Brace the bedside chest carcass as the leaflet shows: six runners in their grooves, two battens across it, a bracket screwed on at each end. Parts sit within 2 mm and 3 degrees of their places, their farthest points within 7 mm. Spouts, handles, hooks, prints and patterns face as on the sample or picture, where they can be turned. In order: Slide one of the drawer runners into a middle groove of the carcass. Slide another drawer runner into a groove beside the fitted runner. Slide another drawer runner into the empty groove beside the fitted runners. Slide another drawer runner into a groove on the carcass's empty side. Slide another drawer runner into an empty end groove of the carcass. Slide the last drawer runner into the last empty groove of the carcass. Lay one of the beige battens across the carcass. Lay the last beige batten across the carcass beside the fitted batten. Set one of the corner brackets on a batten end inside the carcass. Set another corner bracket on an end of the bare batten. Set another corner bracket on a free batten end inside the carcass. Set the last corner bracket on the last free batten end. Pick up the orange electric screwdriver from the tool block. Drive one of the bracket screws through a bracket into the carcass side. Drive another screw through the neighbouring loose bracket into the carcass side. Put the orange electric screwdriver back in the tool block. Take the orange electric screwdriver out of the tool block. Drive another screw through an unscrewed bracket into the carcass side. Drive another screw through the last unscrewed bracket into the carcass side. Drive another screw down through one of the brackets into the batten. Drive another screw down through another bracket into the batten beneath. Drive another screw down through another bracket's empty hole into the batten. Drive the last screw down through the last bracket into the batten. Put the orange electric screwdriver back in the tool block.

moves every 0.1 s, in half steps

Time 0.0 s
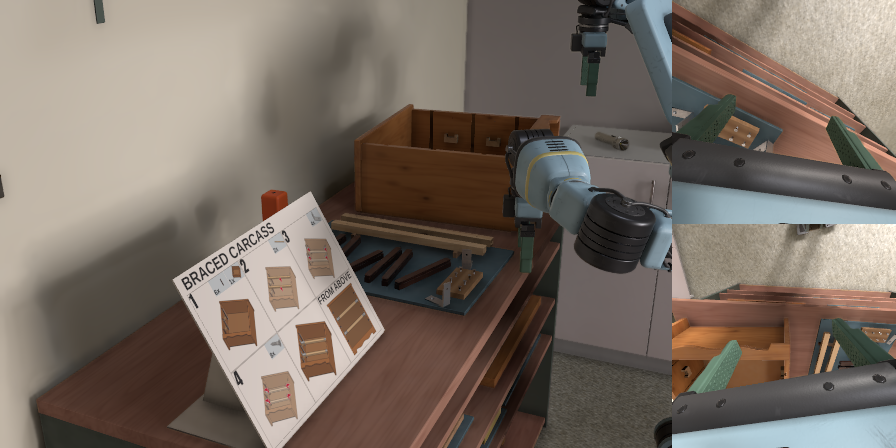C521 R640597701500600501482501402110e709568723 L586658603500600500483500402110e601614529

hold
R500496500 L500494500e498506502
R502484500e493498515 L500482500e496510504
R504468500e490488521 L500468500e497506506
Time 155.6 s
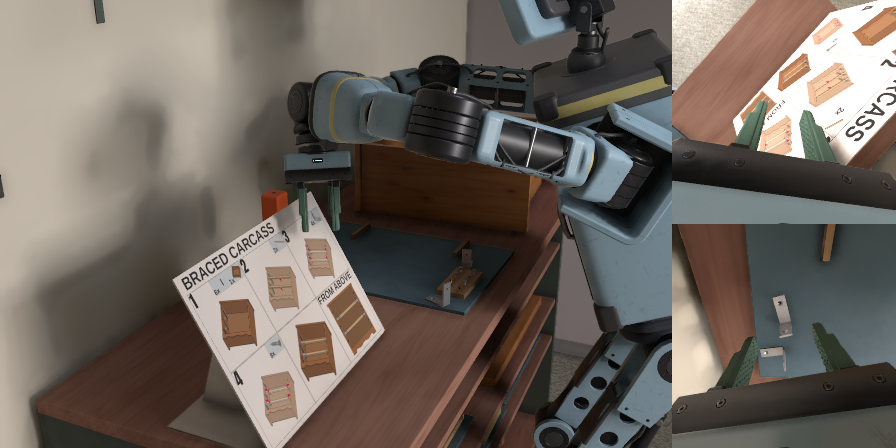C521 R484663689500600500597500476066e557593710 L491628567504592461400501493040e536572529

R500500500
hold
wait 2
R500506496500500500467
R497512492
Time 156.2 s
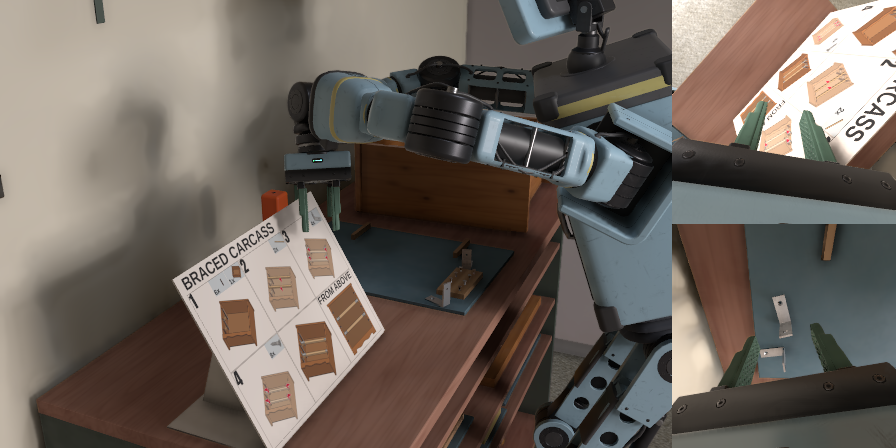C521 R484664689500600500597500477055e557593709 L491628567504592461400501493040e536572529

R497526492
R495538492502498500500
R497548494
R498550496
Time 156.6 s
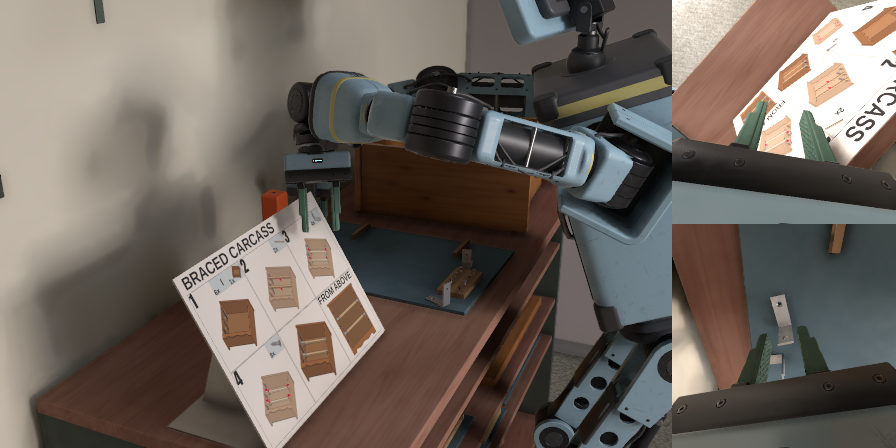C521 R483673687500600500597500478033e555598706 L491628567504592461400501493040e536572529

R500546498
R500536500
R500522500
R500514500
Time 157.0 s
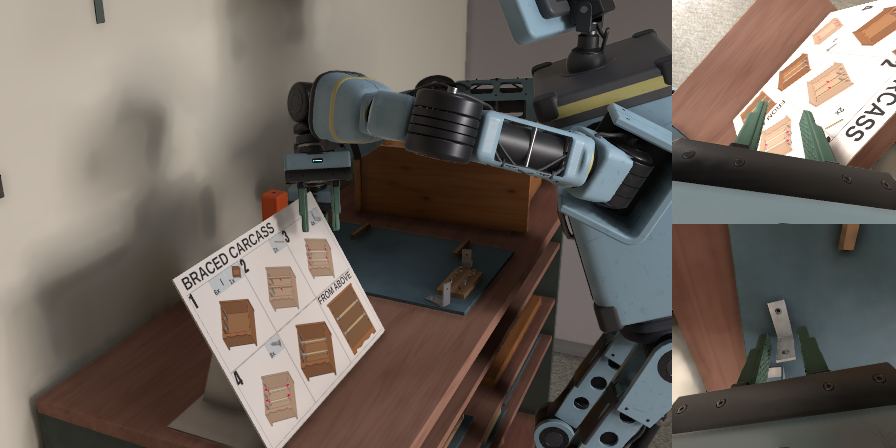C521 R483680687500600501598500478033e555603704 L491628567504592461400501493040e536572529

hold
hold
hold
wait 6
R500500498500500500467
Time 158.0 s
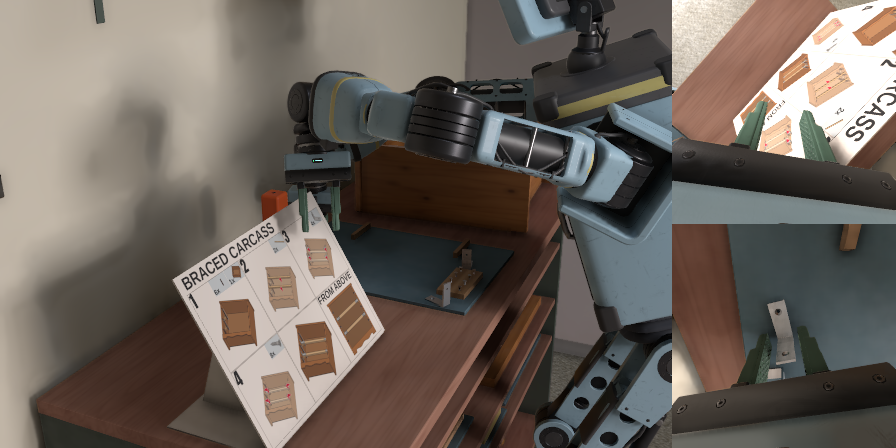C521 R483680687500600501598500478033e555604704 L491628567504592461400501493040e536572529

hold
hold
hold
hold
hold
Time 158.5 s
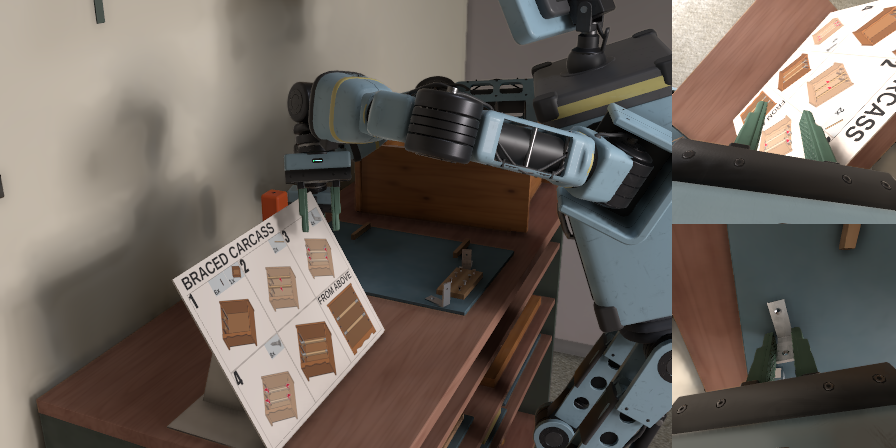C521 R483680687500600501597500478019e555604704 L491628567504592461400501493040e536572529

R500492502 L507504509502510496500e500492504
R502482504500498500500 L518508520503522492500e503482506
R509466513500490500500 L531512535507538485500e503486506
R521456528500480498500 L547520550508556479500
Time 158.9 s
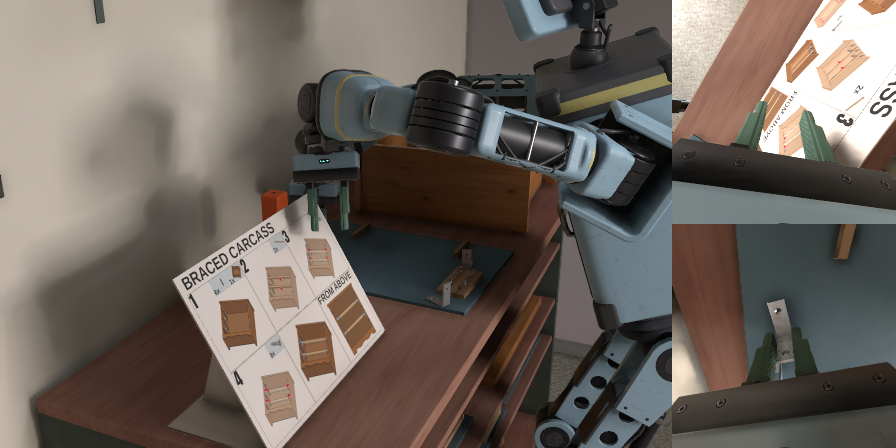C521 R484675689500600501599500483019e556600706 L496630573504593464402510515040e537570530

R535442549500468498500 L558524565510570475500
R548432566500456500500 L565526574511580473500
R558426581500448500500 L568526578513586473500
R562426586500442498500 L570528578513586473500
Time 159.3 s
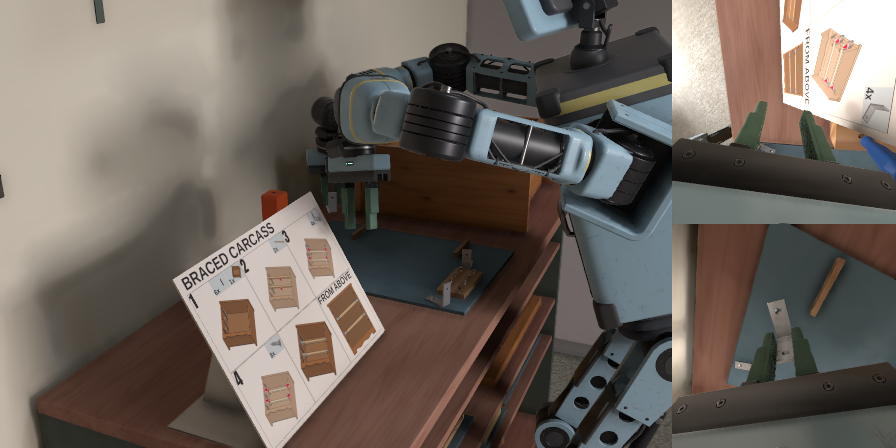C521 R495660704500600501598500518019e565588724 L510635589502596471433523570040e534572533

R563428588500440498500 L567528576512586475500e485512532
R563428588500438500500e572458578 L568528578512586477526e484512540
R565428588500438498500 L570526578512586479500e482520544
R563420590500440500500 L567522576512588481500e484518548
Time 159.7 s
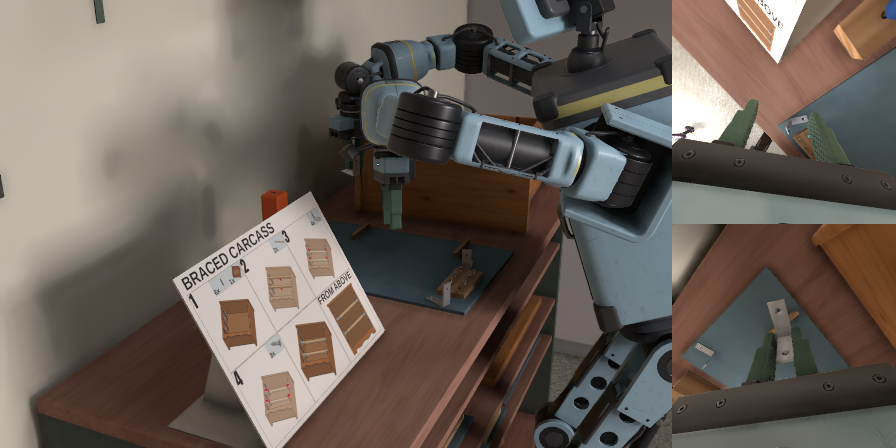C521 R509644724500600501579499561019e581579742 L525641607501598478495522597066e531576542

R565428590502440500500 L567530576510588481500e483524554
R563428590502440500500 L568528578510588483500e486522560
R565438590502440498500 L567530576511588485500e488524561
R565444592500440498500 L567526576513588487500
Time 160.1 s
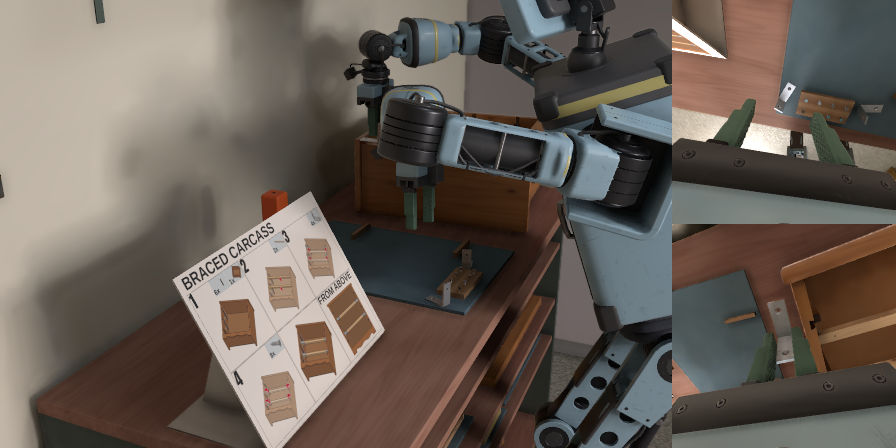C521 R524629744500600502544498590019e598576753 L540647624501599486560511579066e527581555

R569462596500438498500 L567526576511588489500
R572480600502438500500 L567528576511590491500
R574500603502440500500 L570528578511590493500
R574512605500440498500e569524524 L567528576512588495500
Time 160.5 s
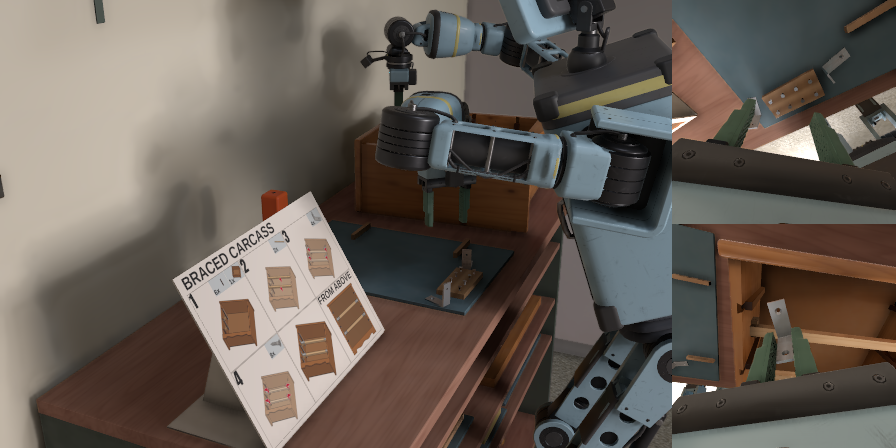C521 R540626766500600502500498600019e614580761 L555653641500600494597502523066e527588571

R574522605500438498500 L561530569510580497500e511524569
R574526603502438500500 L552532559508568497500e514520563
R574528603502438500500 L536532543506550497500
R574528603502440498500 L523528526504532500500
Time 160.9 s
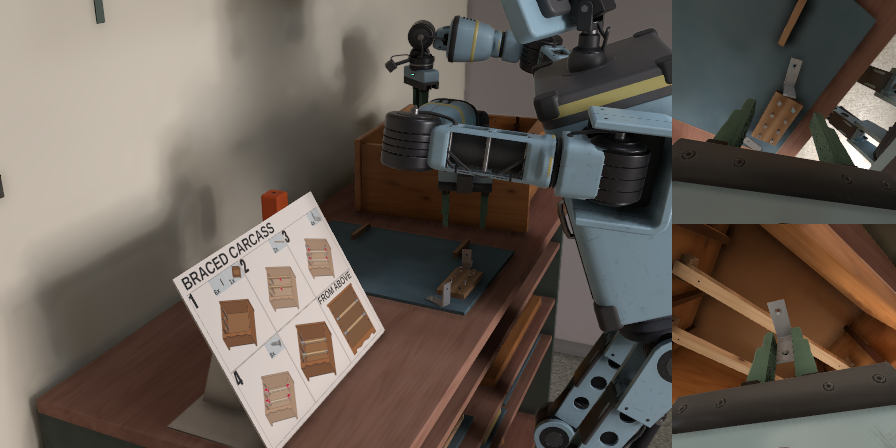C521 R556632789501600501455499589019e628587765 L565660652500600499597500478066e530593585

R574526603502440498500 L509518511502516500500
R574526603502438500500 L502510502502504500500
R574528601502440500500 L500504500
R569528596502444498500
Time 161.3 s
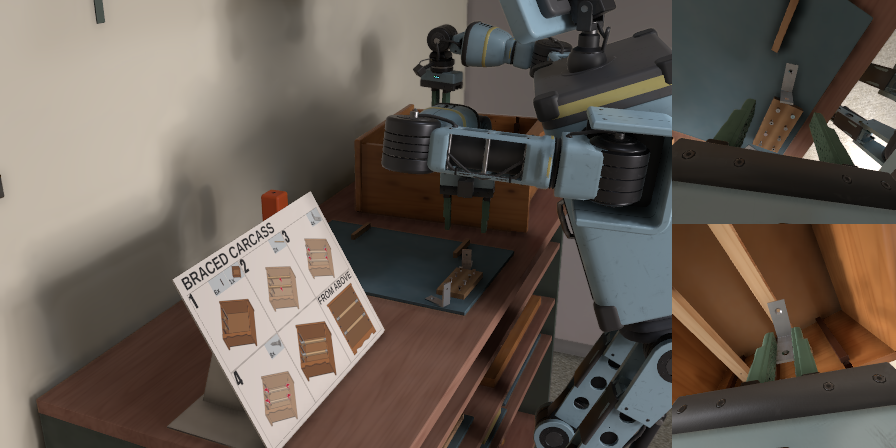C521 R573638812500600502421499561019e635592766 L566662653500600500596500473066e530594587

R556530583502454498500
R542528566502466498500
R526520542502480500500
R512514521502492500500
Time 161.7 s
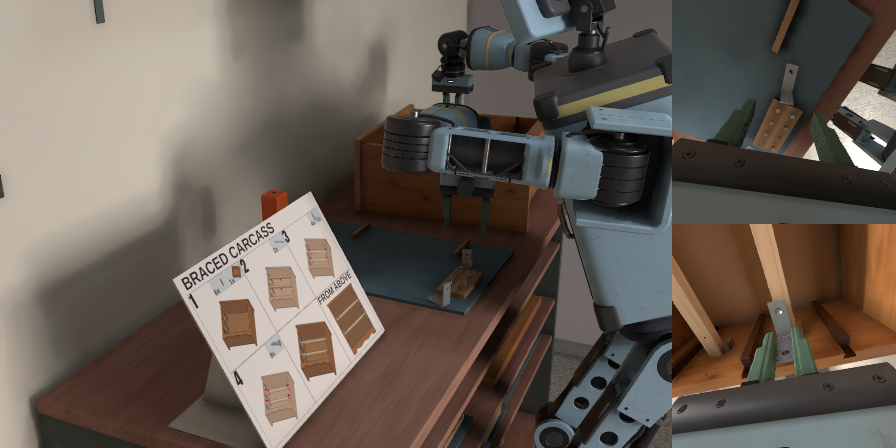C521 R581643824501600502409500542019e633593766 L566662653500600500596500474066e530594587

R503506510
hold
hold
R500500500
L502502500500500500467
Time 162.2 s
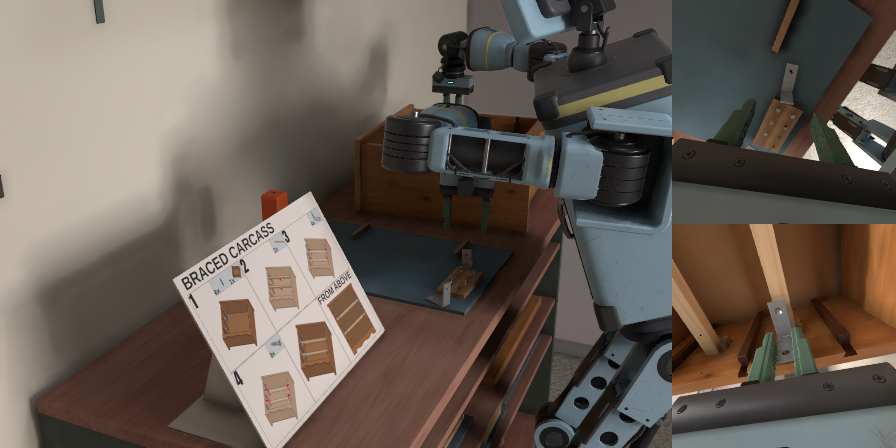C521 R581644825501600503409500542019e632593766 L566662653500600500596500474066e530594587

R500502504 L502506500
R499506506 L504514502500498500500
R499512510 L506528501
R501514514500498500500 L506540501500498500500
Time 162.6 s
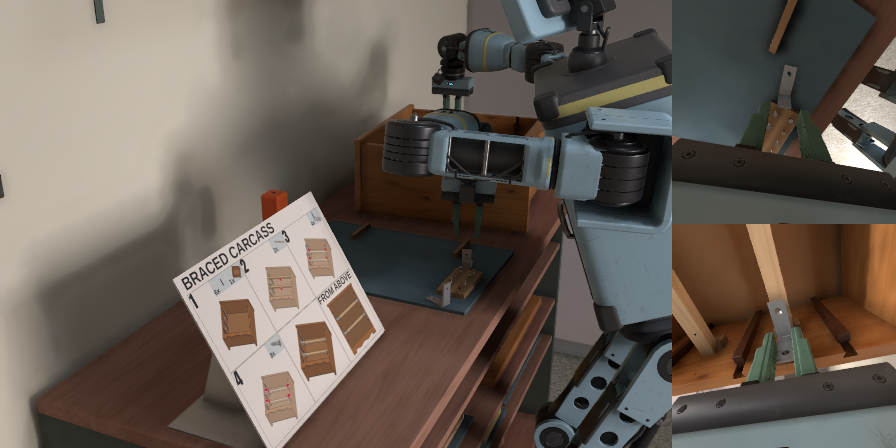C521 R581646827501600502409500542019e630593766 L567667653500600500597500475033e530596588

R504516516 L504548502500498500500
R501514512500500498500 L502554502500498500500
R501512506 L502550500500498500500
R500508502 L500542500
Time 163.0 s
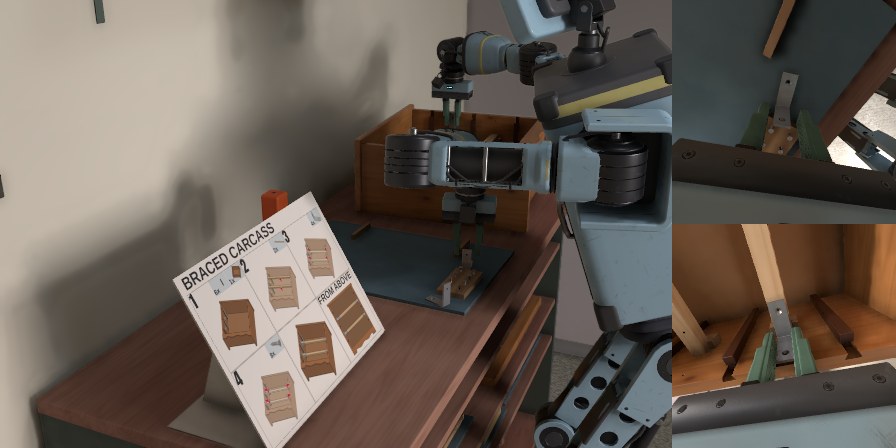C521 R582648829502600502409501541019e627594766 L568678654500600500597500476033e531603589

L500530500
L500518500
L500508500
R500504502
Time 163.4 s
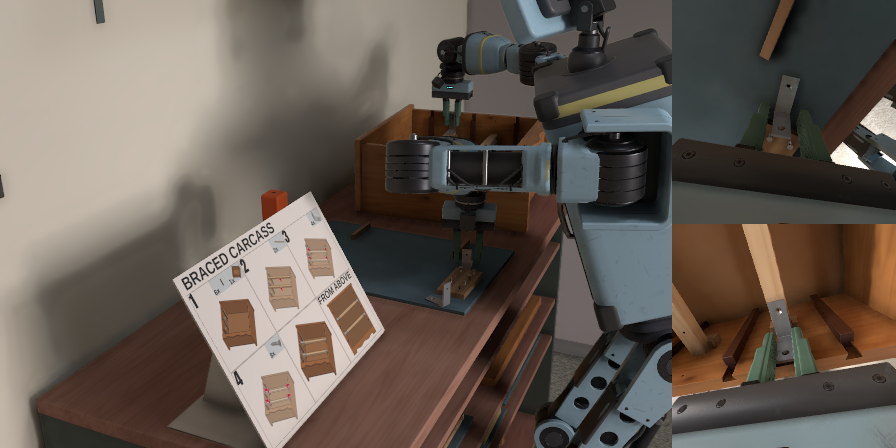C521 R582649829502600502409501541019e627594766 L568681654500600500597500476033e531606589

hold
hold
L498500502
R500502502500500500515
hold
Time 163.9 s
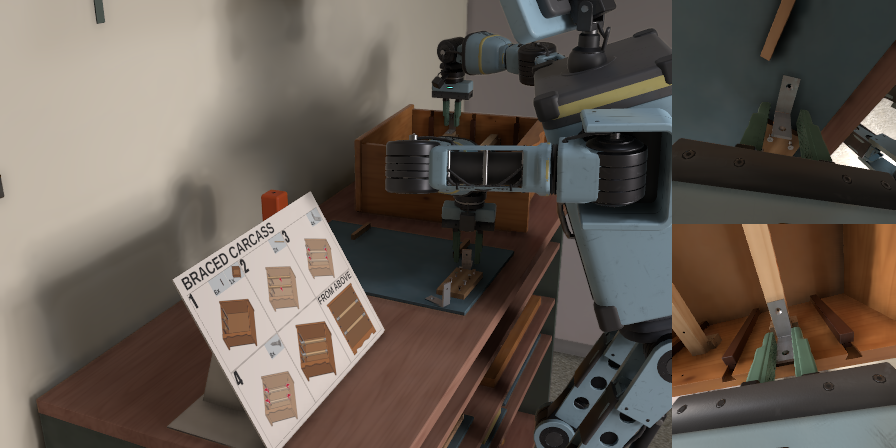C521 R582649829501600501409501541021e626594765 L568681654500600500597500476033e531606589

R500502502502500500500
hold
R502500500
hold
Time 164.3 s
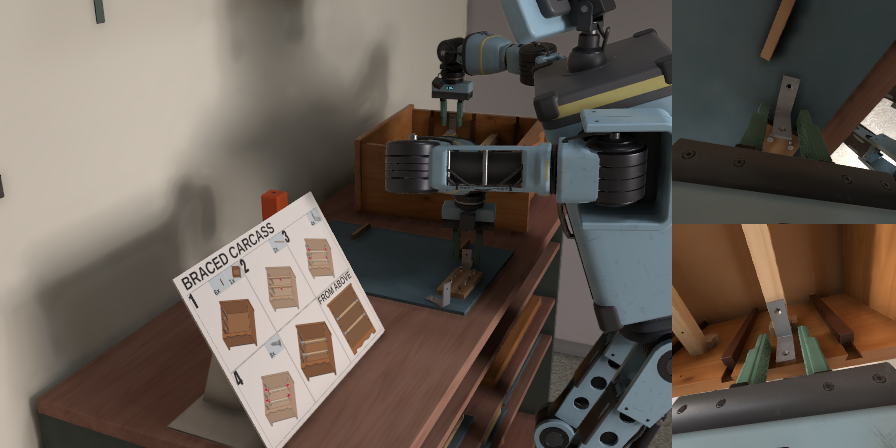C521 R582649829501600502409500541034e627594766 L568681654500600500597500476033e531606589

hold
L500502500
hold
hold
L500500502500500500467
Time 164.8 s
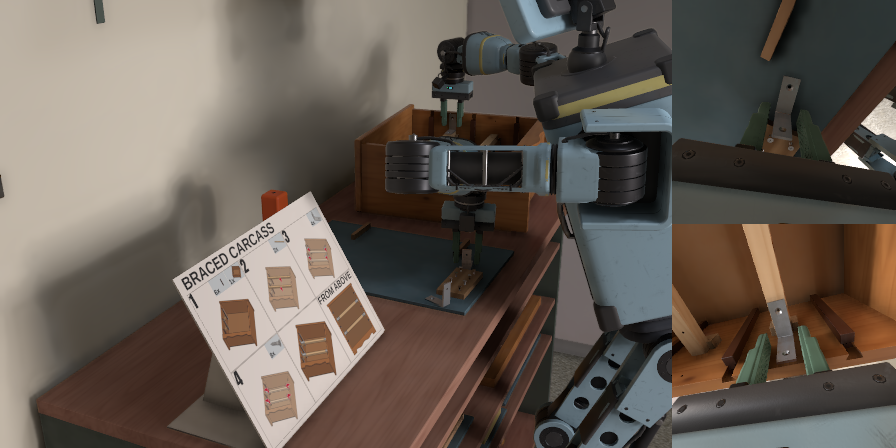C521 R582649829502600502409501541034e627594766 L568681654500600500597500476033e531606590

hold
hold
hold
hold
hold
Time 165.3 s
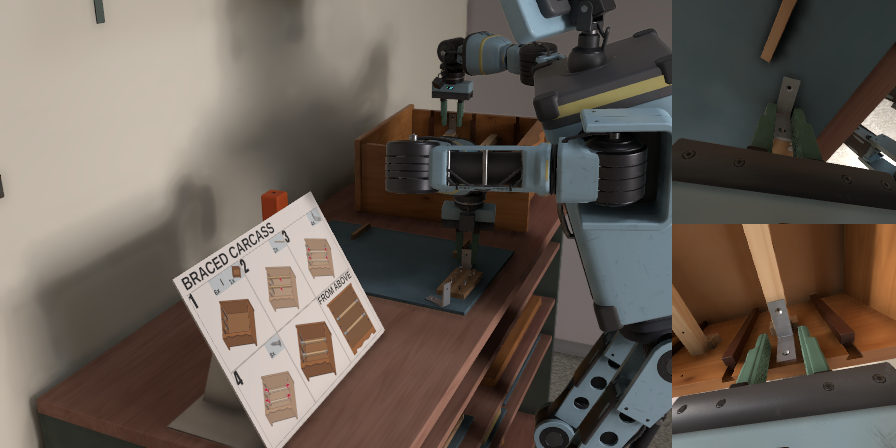C521 R582649829502600502409501541034e627594766 L568681654500600500597500476019e531606590

R500496498 L500492498
R498488496 L498482498
R495470490 L485466493
R492456481500502500500e516482500 L470452485
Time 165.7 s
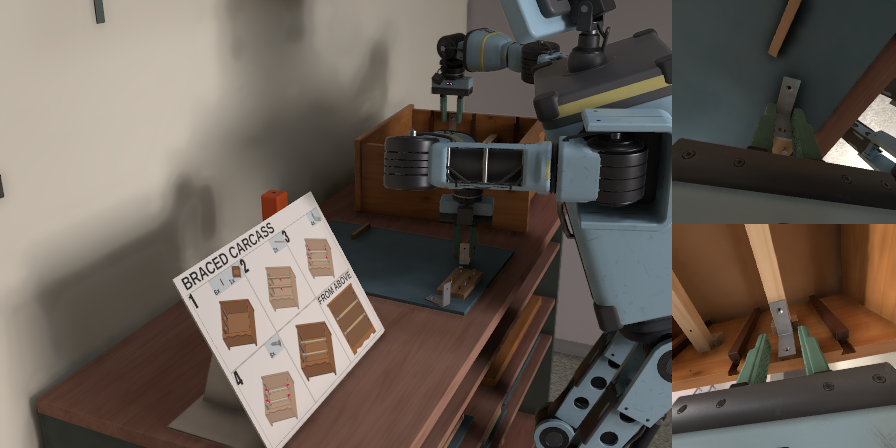C521 R581644827501600502409500542034e628593766 L565676653500600500597500476019e530603588

R486450461500508500500 L449438473
R478452440500514500500 L430432462
R470466414498520500500 L415428454
R466482395498528500500 L407426451
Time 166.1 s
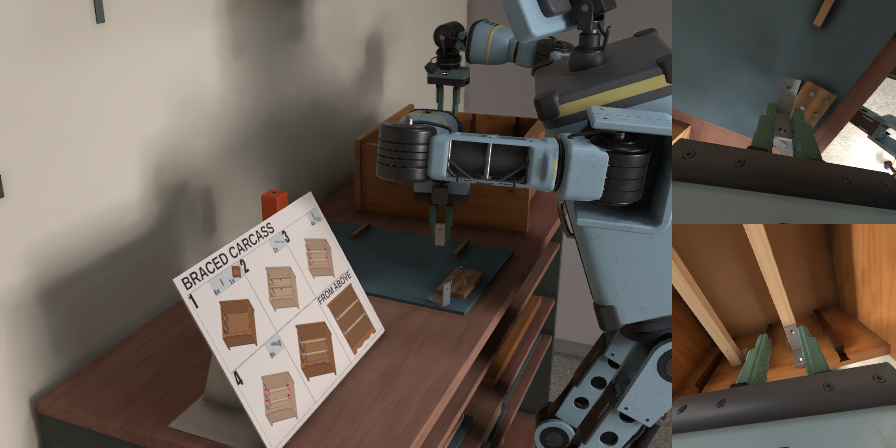C521 R576635812502600502415500553034e636592766 L549661644500600500597500476019e527594574

R463494381498532500500 L405426451
R460500375498534500500 L405426451
R460502373498534502500 L405426451
R458500373498534502500 L405426451
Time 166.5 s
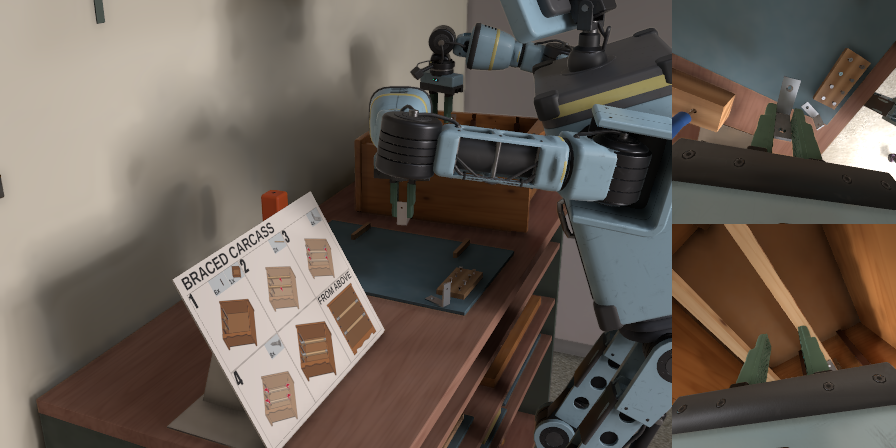C521 R567635785501600503431499572034e641594766 L528644633500600500597500476019e526587558

R458500373496534500500 L405426451e508468453
R458502371496534500500e472478499 L405426451500500500500e509466463
R460502371498534500500e464470497 L409430454
R460498373498534500532e453466496 L418436458
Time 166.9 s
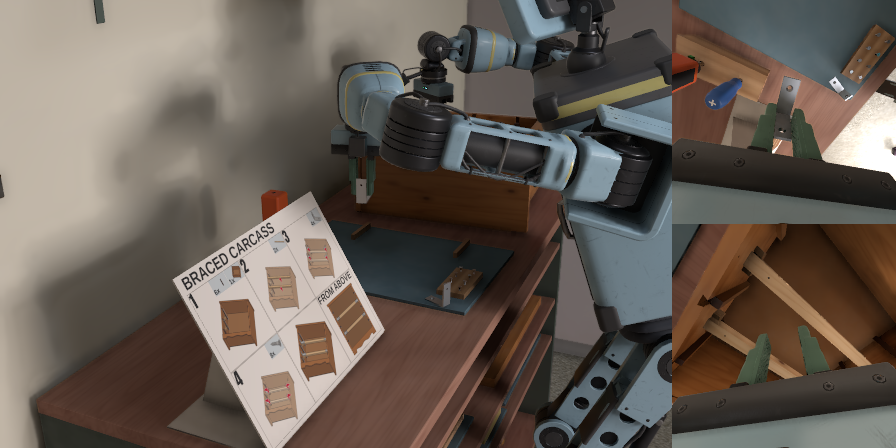C521 R559635757501600503452498588034e635591766 L508629622500600500597500476019e528580549

R458502373496534500500e443466493 L437452468
R458502373496534500500e435462488 L456466478
R466504371498534500500e428460483 L477484488
R474502370498536500500 L492492497
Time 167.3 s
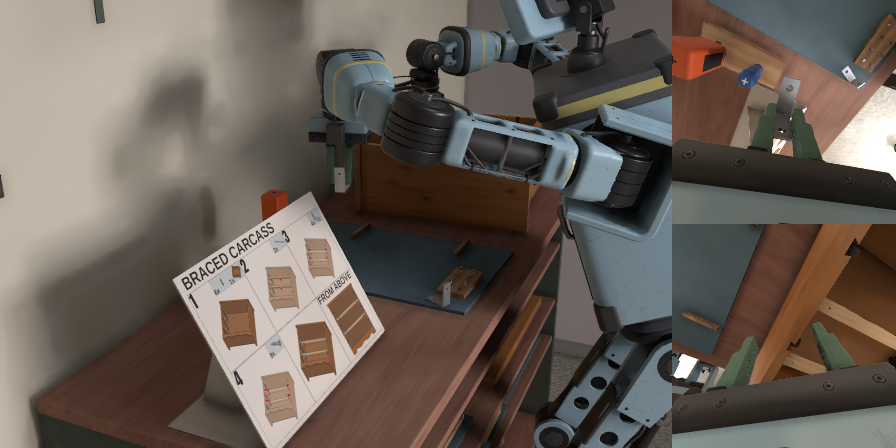C521 R551635730501600503476498597066e621582763 L499622618500600500597500476019e529578548

R484498369496536500500
R496502370496534498500
R506500369498534500500e430458462 L500502500
R511502366498534500500e427452453
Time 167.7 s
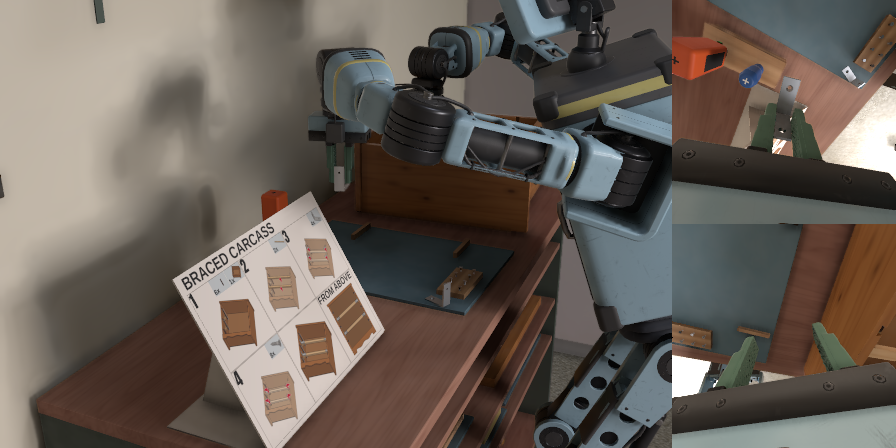C521 R550635701500600502502498600066e606574756 L499622618500600500597500476019e529577548

R513500366498534498500
R516500368498534498500
R514500368498534500500
R512504368498536500500e419460409
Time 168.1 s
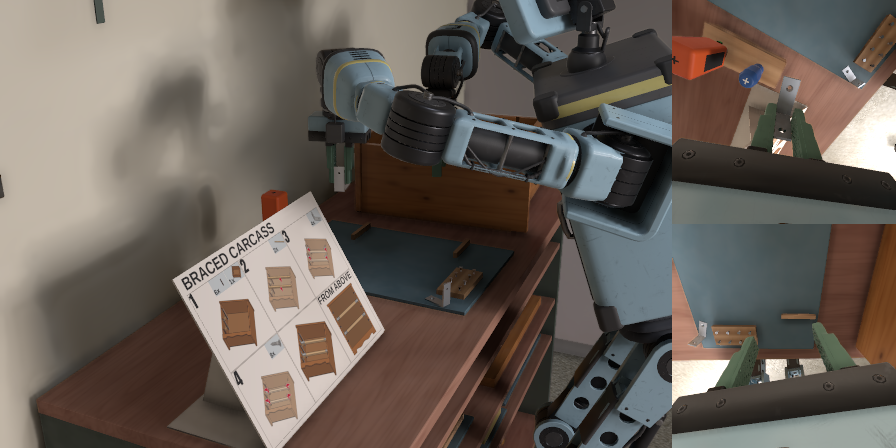C521 R554635673500600501528499596066e589565742 L499622618500600500597500476019e529577548

R508514369498536498500e420464397
R502524371498534498500e423476389
R494540376498534500500
R489552381498534500500
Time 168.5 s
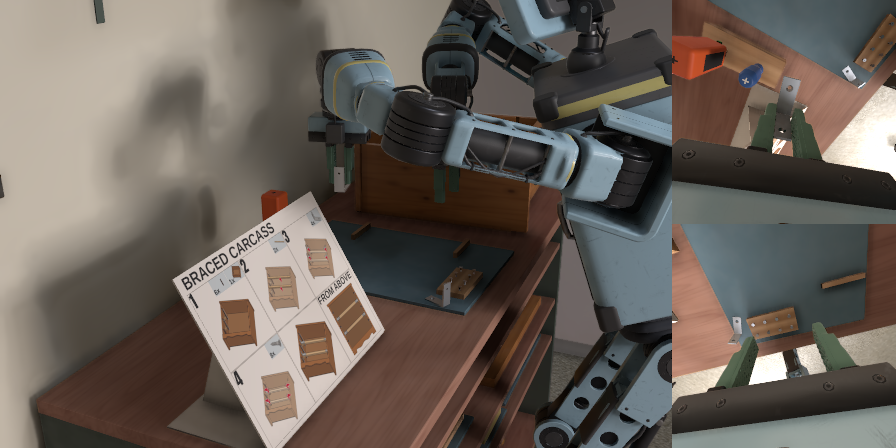C521 R554642646500600501552499586066e572559718 L499622618500600500597500476019e529578548

R483558381498534500500
R481562383498534500500
R484562395498532500500
R486562411498526500500
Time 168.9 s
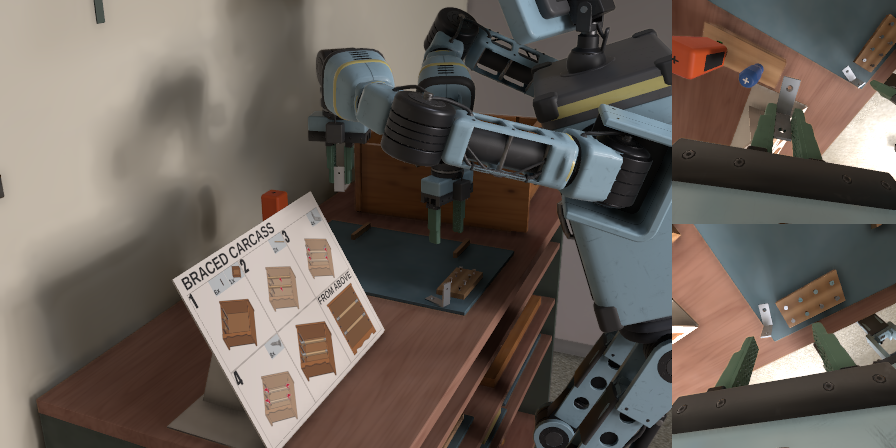C521 R551655622500600501571499571066e560565693 L499622618500600500597500476019e529577548

R488552435498518500500
R492540459498512500500
R496524480
R497512494
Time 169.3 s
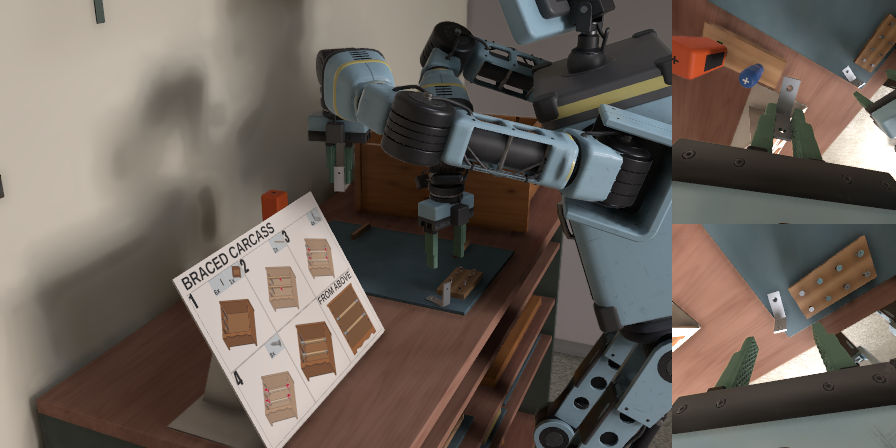C521 R549662615500600500576500565066e557571682 L499622618500600500597500476019e529577548

hold
hold
hold
R498506498500500500467
R498514496
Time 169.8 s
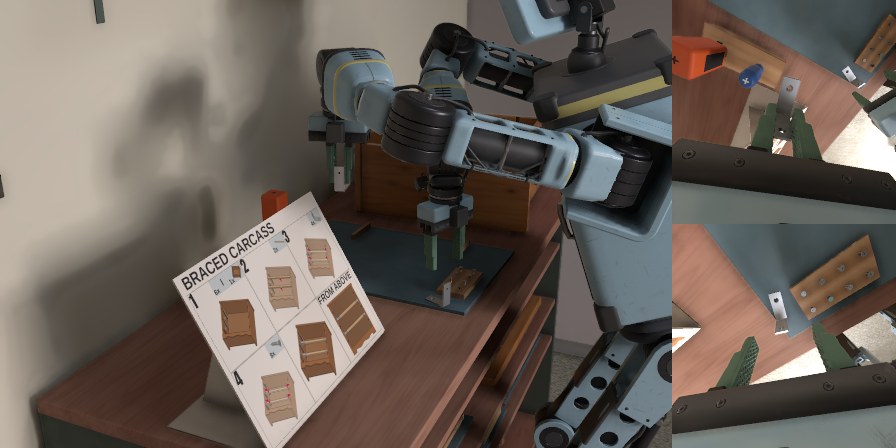C521 R549664614500600500576500565058e557571681 L499622618500600500597500476019e529577548

R495526494500498502500
R495538494
R497550494500498500500
R498552496
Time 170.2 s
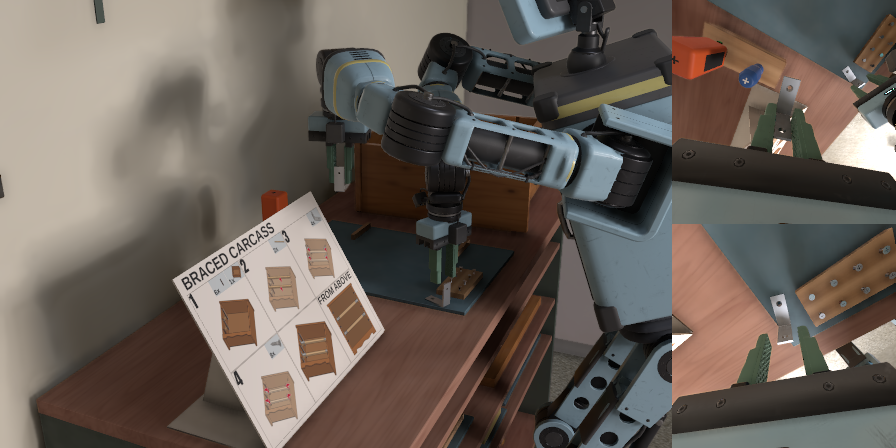C521 R548673613500600500575500566033e556576678 L499622618500600500597500476019e529577548

R500546500
R500538500e497518486
R500526500
R500514500
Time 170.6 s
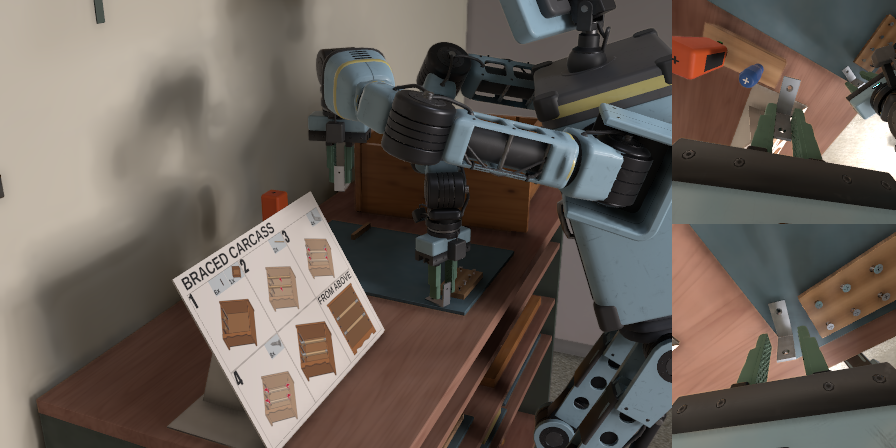C521 R548680613500600500575500566033e555581676 L499622618500600500597500476019e529577548

hold
R500502500
R500500500
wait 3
R500500498
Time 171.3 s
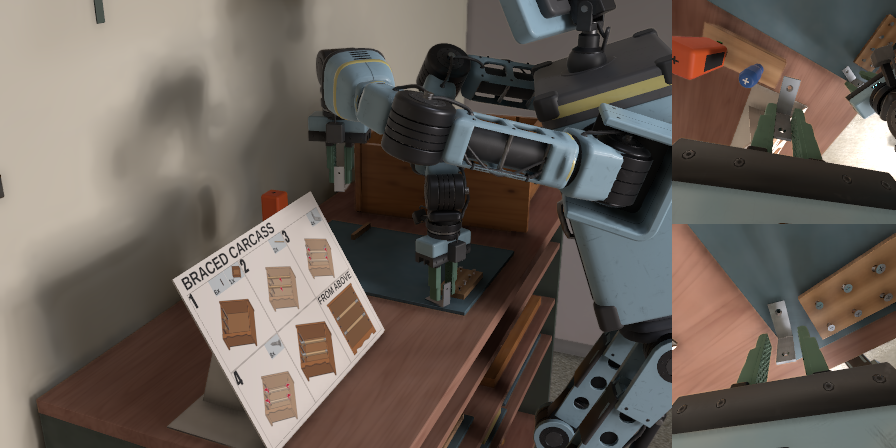C521 R548680613500600500575500566033e555581676 L499622618500600500597500476019e529577548

hold
Re497512508
R502500500
Re497514508
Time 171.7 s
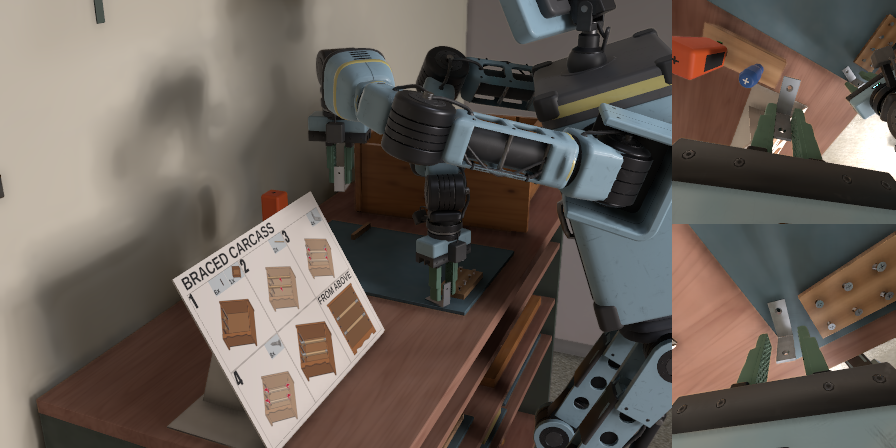C521 R548680613499600500575500567033e554583676 L499622618500600500597500476019e529577548

R500502500
hold
R500500500
R500500500500500500467
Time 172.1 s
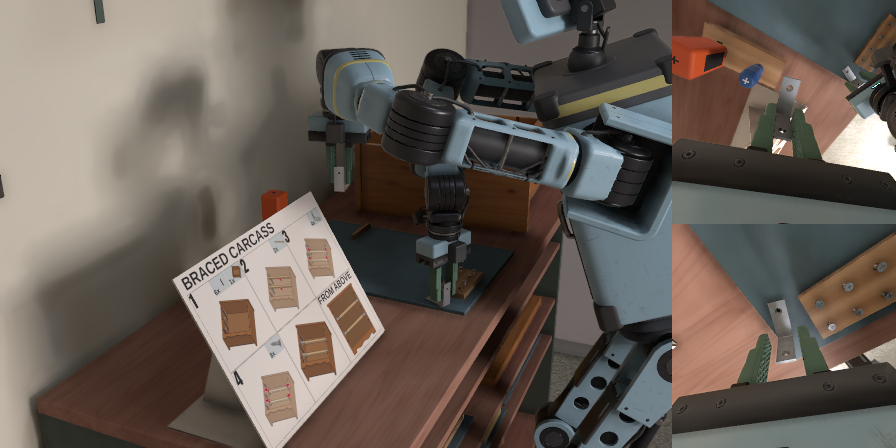C521 R548681613499600500575500566033e554584677 L499622618500600500597500476019e529577548

hold
hold
hold
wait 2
R500492500
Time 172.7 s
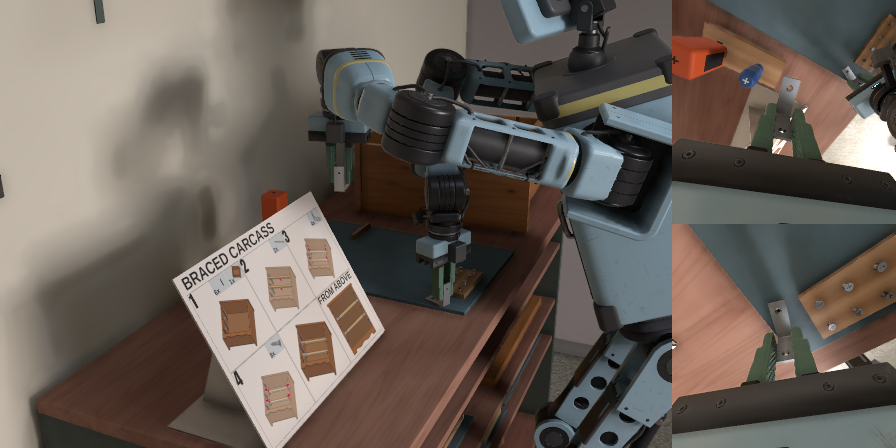C521 R548681613499600500575500566019e554584677 L499622618500600500597500476019e529577548

R500482504500498500500
R498470518500488500500
R496462539500478500500
R494454567500464500500
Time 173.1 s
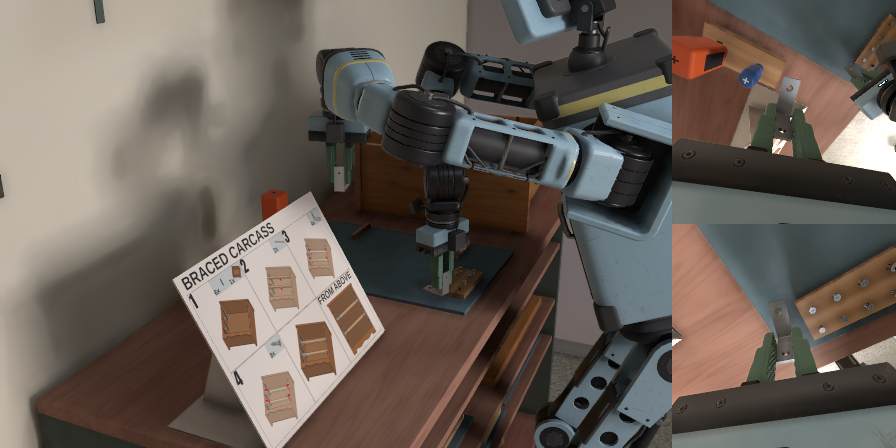C521 R548675617499600500569500573019e554580683 L499622618500600500597500476019e529577548

R491450591500450500500
R488452610500438500500
R489454618500432500500
R489454622500432500500
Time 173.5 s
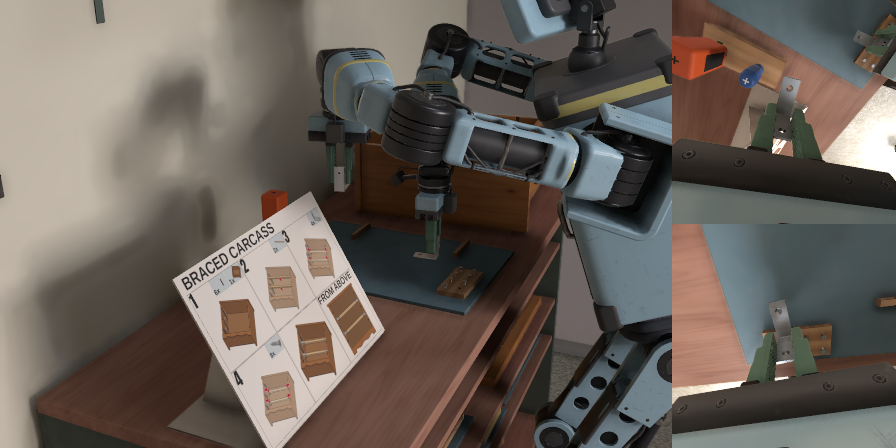C521 R545664640499600500531500595019e560574707 L499622618500600500597500476019e529577548

R487452622500430500500
R487454620500430502500e567486610
R487454620500430502500e572490598
R487454622502430500500e577496593
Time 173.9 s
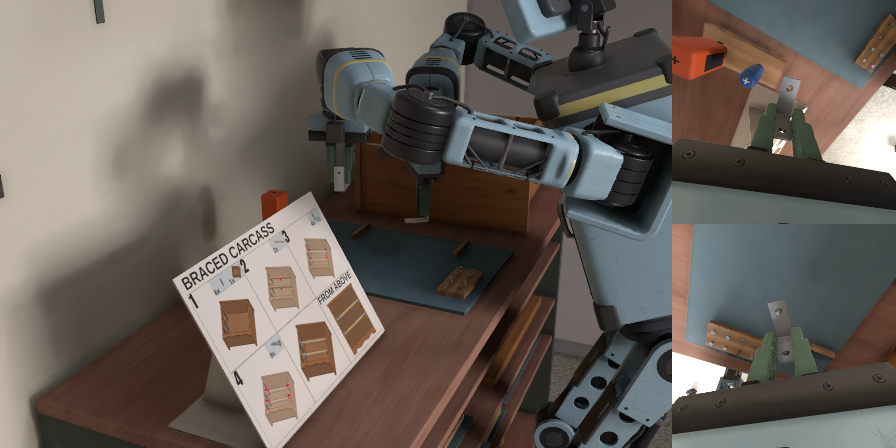C521 R543653667499600499479500598019e574571732 L499622618500600500597500476019e529577548

R487454622502430500500e578506585
R485452622500430502500e579510575
R487454622500430502500e580510563
R487454622500430502500
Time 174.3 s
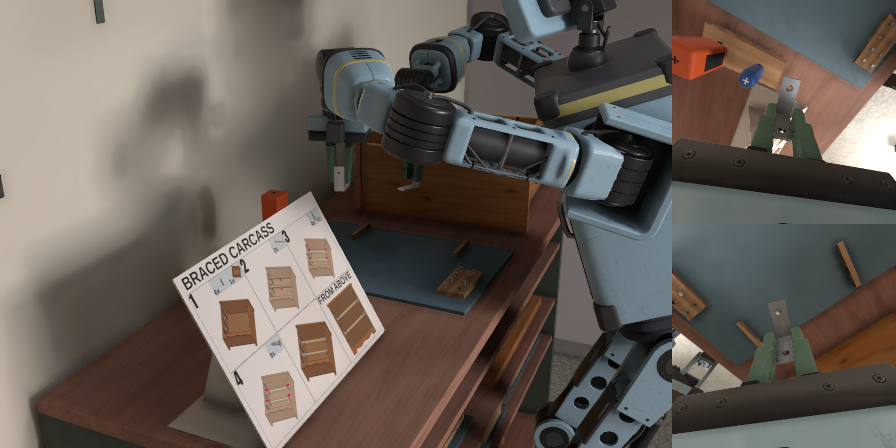C521 R540643694499600499432500574019e592573749 L499622618500600500597500476019e529577548

R487454622502428500500
R485452620502430502500
R487456616502432502500e546510524
R489462599502442502500e534504515
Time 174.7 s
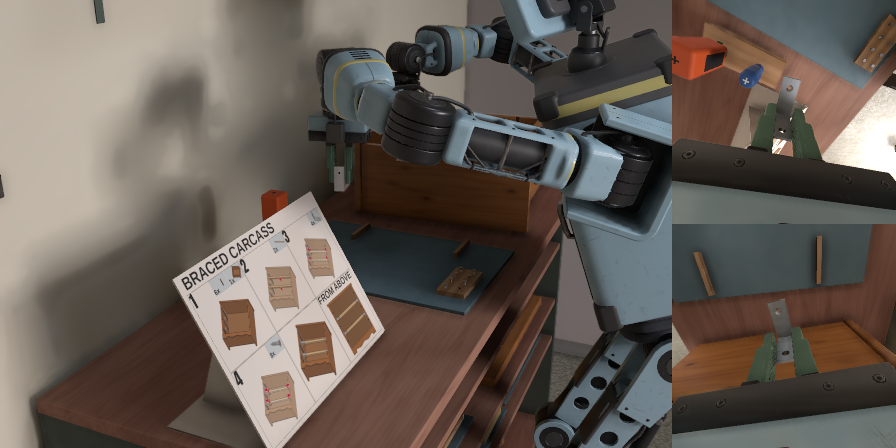C521 R538633720500600499404500530019e606577757 L499622618500600500597500476019e529577548

R491470577502454500500e519504508
R493482549502470500500e511504505
R496490526500484500500e506498501
Re502496500
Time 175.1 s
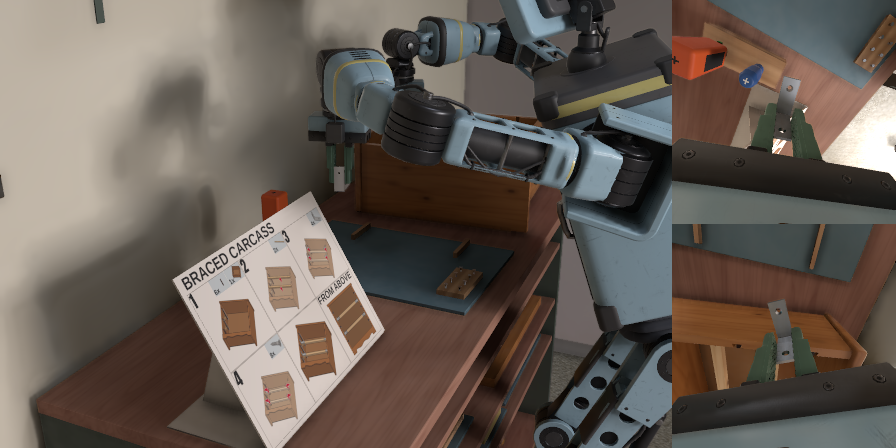C521 R536628732500600500400500506019e609577759 L499622618500600500597500476019e529577548

R500500502500498500500
hold
hold
hold
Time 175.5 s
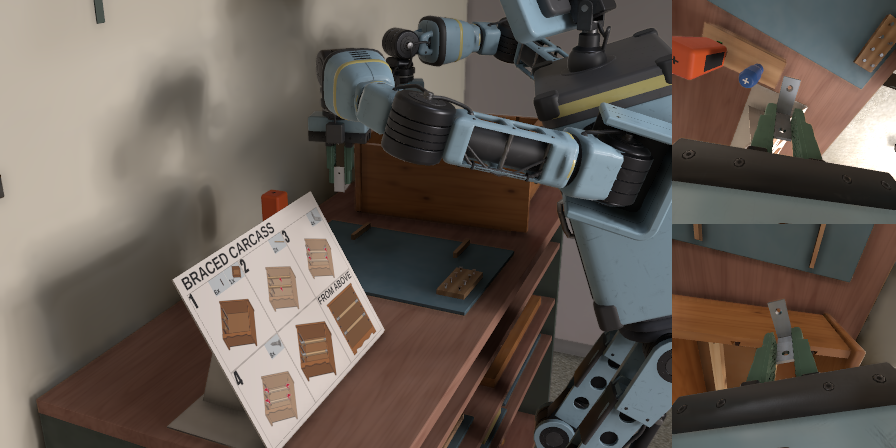C521 R536628733500600500400500505019e609577759 L499622618500600500597500476019e529577548

hold
hold
R498500498
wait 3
B500499499
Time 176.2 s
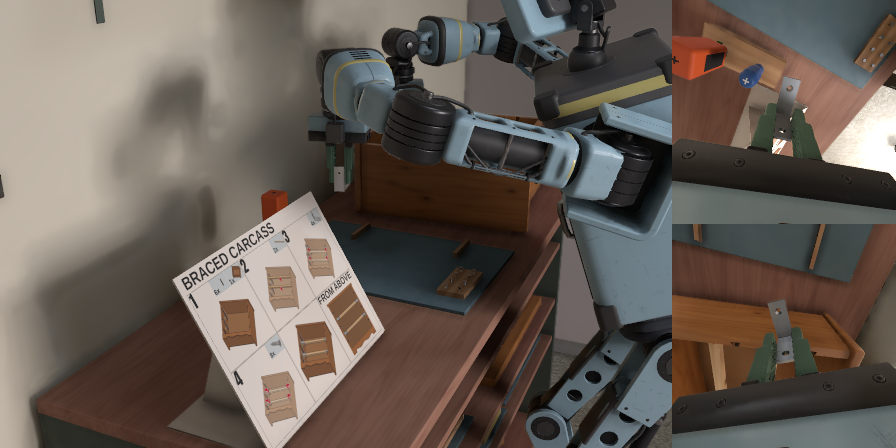C521 R536628732500600500400500505019e609577759 L499622618500600500597500476019e529577548

B499494494
B498486488
R502500504 B497479482
B496474477
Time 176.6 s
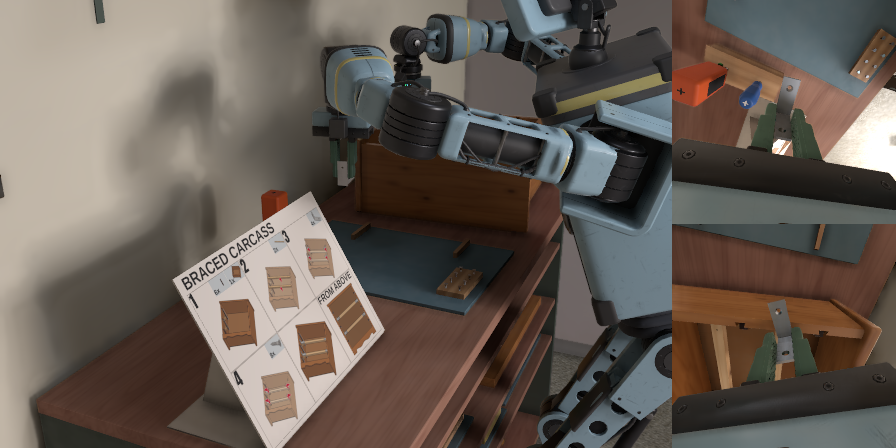C521 R543628742500600500400500509019e615577764 L502622630500600500596500472019e529577557

B495470474
B495468472
B495468472
B495469473
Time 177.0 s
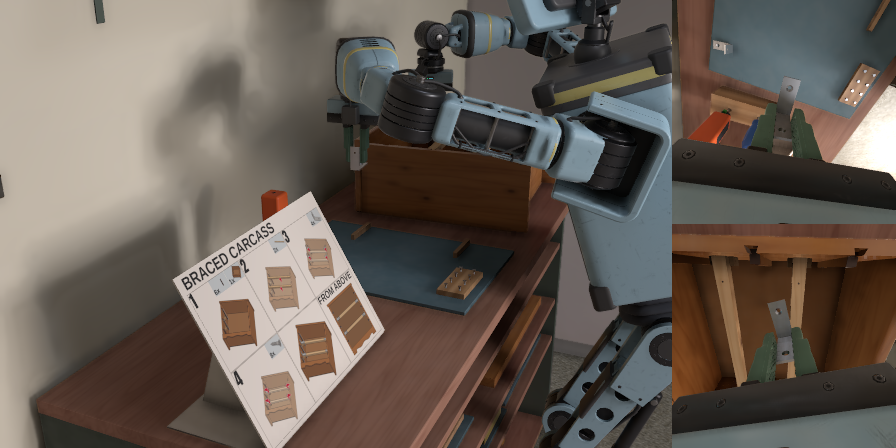C521 R560628763500600499402500518019e633577778 L509622654500600500593500464019e529577579

B496472476
B496477480
B497484485
R500498496502500500500 B499491491
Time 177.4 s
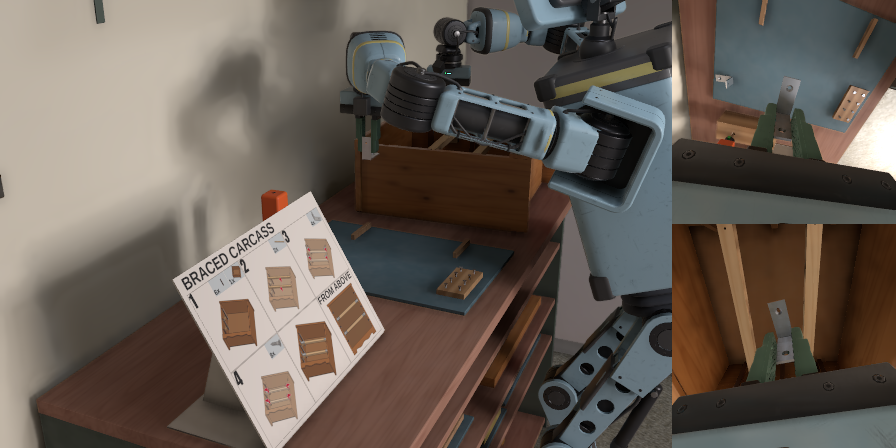C521 R572628776500600499403500523019e647577788 L515622670500600500591500459019e531577595

B500496496
B500495496
B500489491
B501481484
